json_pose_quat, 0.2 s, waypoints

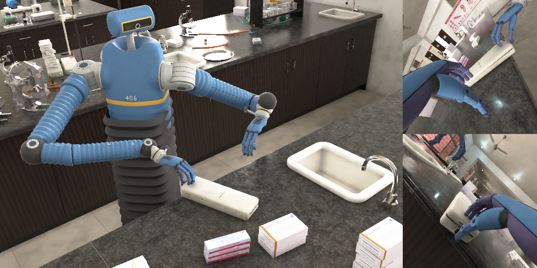R 420 322 47, 23 48 -85, 36 77 53, 50, tips 15 9 144, 23 74 143, 6 74 142, -10 75 137. L 292 600 145, 24 -9 -97, -90 34 -26, 86, tips 15 9 141, 23 -92 142, 6 -92 142, -11 -93 137. Camera 1879 648 1125, -86 -15 -49, -14 99 -5
{"right": {"position": [0.420, 0.322, 0.047], "rotation": [0.062, 0.209, 0.939, 0.268], "gripper": 0.050, "thumb": [0.015, 0.009, 0.144], "index": [0.023, 0.074, 0.143], "middle": [0.006, 0.074, 0.142], "ring": [-0.010, 0.075, 0.137]}, "left": {"position": [0.292, 0.600, 0.145], "rotation": [0.073, -0.563, 0.816, -0.107], "gripper": 0.086, "thumb": [0.015, 0.009, 0.141], "index": [0.023, -0.092, 0.142], "middle": [0.006, -0.092, 0.142], "ring": [-0.011, -0.093, 0.137]}}

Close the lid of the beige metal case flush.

{"right": {"position": [0.419, 0.323, 0.039], "rotation": [0.062, 0.209, 0.939, 0.267], "gripper": 0.049, "index": [0.023, 0.073, 0.142]}, "left": {"position": [0.292, 0.600, 0.144], "gripper": 0.087, "thumb": [0.015, 0.010, 0.141]}}
